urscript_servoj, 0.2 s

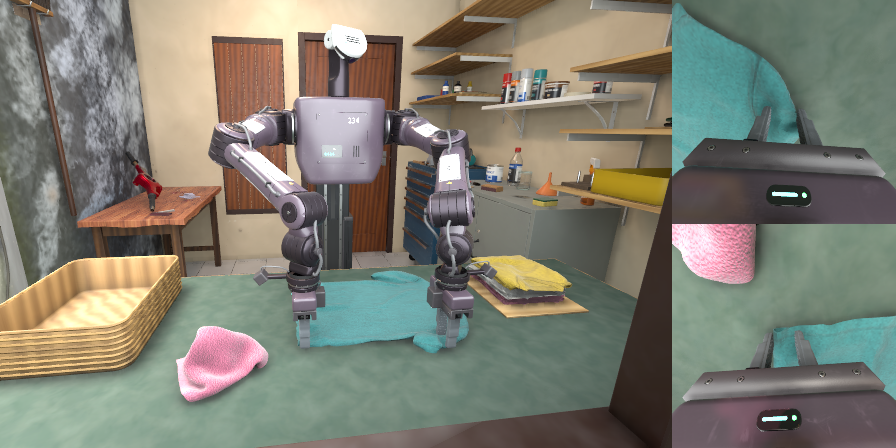R joints 83 20 -111 61 -66 5 45, 574 -158 16, -1 0 -100, -100 3 1, 30. L joints 80 8 -111 37 -69 11 32, 621 147 20, 0 0 -100, 100 -2 0, 37. Torso joints 760. Base. Camera 1231 -196 453, -95 15 -27, 16 99 0
servoj([1.4419, 0.3485, -1.9381, 1.0631, -1.1530, 0.0876, 0.7822]) # right
rq_move(185) # right
servoj([1.4033, 0.1355, -1.9358, 0.6502, -1.1979, 0.1933, 0.5645]) # left
rq_move(170) # left
set_torso([0.760])
set_base([0.000, 0.000, 0.0000])

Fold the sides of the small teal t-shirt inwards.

servoj([1.4380, 0.3451, -1.9394, 1.0566, -1.1500, 0.0881, 0.7800]) # right
servoj([1.3943, 0.1268, -1.9401, 0.6333, -1.1913, 0.1965, 0.5598]) # left
set_base([0.000, 0.000, -0.0001])
